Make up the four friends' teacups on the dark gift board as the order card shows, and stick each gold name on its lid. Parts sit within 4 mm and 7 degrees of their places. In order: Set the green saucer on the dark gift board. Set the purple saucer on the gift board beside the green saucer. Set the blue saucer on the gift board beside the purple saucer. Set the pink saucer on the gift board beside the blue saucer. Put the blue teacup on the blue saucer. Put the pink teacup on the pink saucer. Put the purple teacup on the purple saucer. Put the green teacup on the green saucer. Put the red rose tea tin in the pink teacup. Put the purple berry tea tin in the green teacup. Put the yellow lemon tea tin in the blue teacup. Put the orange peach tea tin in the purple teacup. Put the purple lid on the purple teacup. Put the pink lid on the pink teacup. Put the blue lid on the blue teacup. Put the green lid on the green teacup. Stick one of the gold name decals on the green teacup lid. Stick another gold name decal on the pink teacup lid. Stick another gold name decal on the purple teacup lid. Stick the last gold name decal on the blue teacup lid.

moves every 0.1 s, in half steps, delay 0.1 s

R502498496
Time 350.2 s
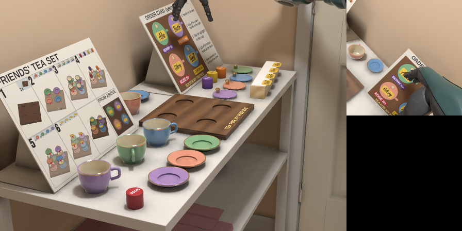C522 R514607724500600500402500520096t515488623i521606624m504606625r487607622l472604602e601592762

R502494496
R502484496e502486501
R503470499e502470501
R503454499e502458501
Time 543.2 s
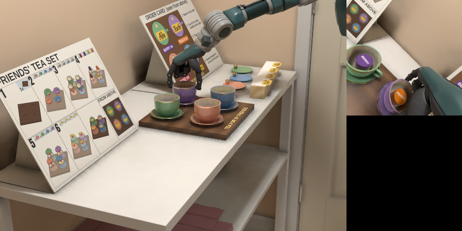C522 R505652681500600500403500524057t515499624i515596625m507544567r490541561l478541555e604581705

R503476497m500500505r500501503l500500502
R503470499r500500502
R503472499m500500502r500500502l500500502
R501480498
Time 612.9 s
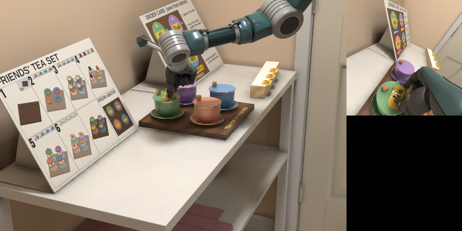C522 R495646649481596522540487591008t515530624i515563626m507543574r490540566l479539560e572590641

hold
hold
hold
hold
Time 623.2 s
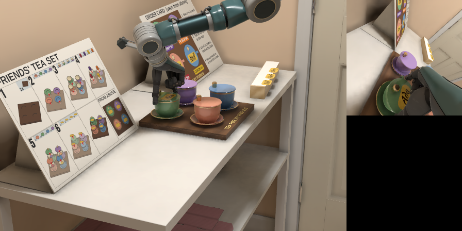C522 R490649650500600500553500585067t515490624i515601625m506544574r491540566l478539559e557577637

Rt500512500i500490500
Rt500512500i500493500
Rt500512500i500505499
Rt500503501i500501501m500500499r500500499
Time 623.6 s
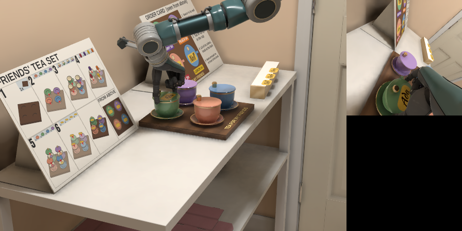C522 R490649650500600500553500585054t515502624i515598625m506544574r491540566l478539559e557577638

Rt500502501i500494502m500500497r500500497l500500498
Rl501500497
Rt500503500i500492501m500500497r500500497
Rm500500497r500500497l501501498
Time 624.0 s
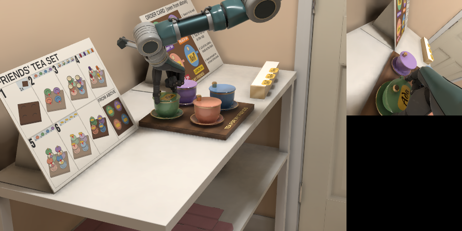C522 R490649650500600500553500585054t515501625i515596626m506544571r491540563l479539557e557577638

Ri501495500m500500497l500500498
Rt501505501m500500497r499501498l500500498
hold
hold
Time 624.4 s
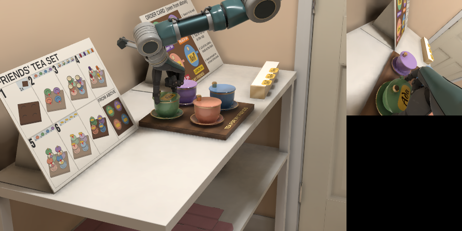C522 R490649650500600500553500585054t515501625i515596626m506544568r490541560l479540555e557577638

R502500501500496500500t500505500m500501499r500501499l500501499
R504500502500492500500
R503498503500490500500
R503498503500490500500
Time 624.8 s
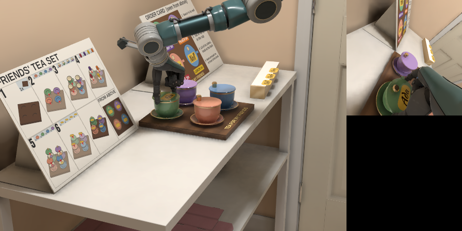C522 R490649650500600499549501587054t515501624i515596626m506545567r490541559l478541554e558578639

hold
R503498499t501504501i500497501
Rt500501500i500499500
R503496499t500499500i500501500
Rt500499500i500501500
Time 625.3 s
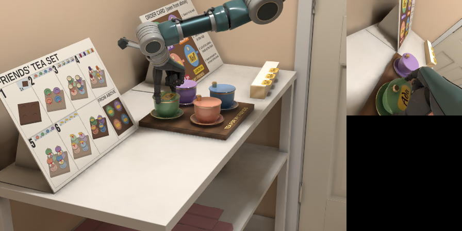C522 R490649651500600499547501588055t515500624i515596626m506545567r490541559l478541554e559579639

R503496499t500498500i500502500
R503496497t500498500i500502500
R503494497t500493500i500505499m500500501r500500501l500500501
R502490496t500492500i500505499m500499504r500500502l500500502
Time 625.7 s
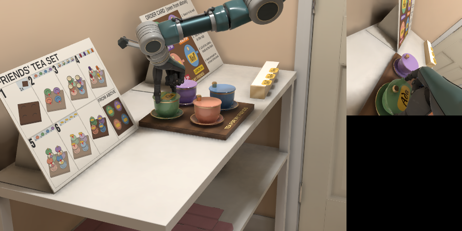C522 R491648651500600499547501588060t515497624i515599626m506545567r490541559l478541554e559579640

R502484496i500502499m500499505
R500476494m500499505r500500502l500500502
R500470494i500501500m500500504r500500502
R500472494r500500502l500500502
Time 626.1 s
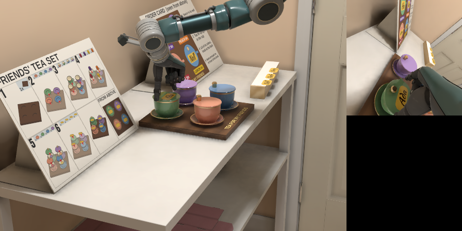C522 R490645650500600499547501588066t515490623i515599626m506543572r490541562l478541556e560580641

R502478496r500500502
R502488496r500500502
hold
Rr500499501l501499501
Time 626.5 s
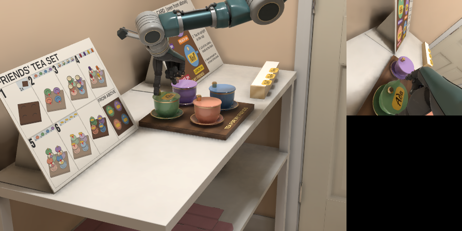C522 R490641650500600499547501588067t515491624i515602625m506544574r490541565l478541558e560580641

Rr500499501
hold
R503496497r500500501l500499501
R503492497
R503488499
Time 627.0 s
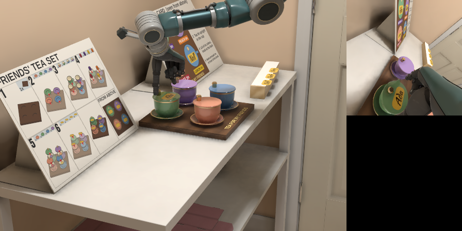C522 R490641650500600499547501588067t515490623i515602625m506544574r490540566l478539559e560580642

R501486498
R501488498
hold
hold
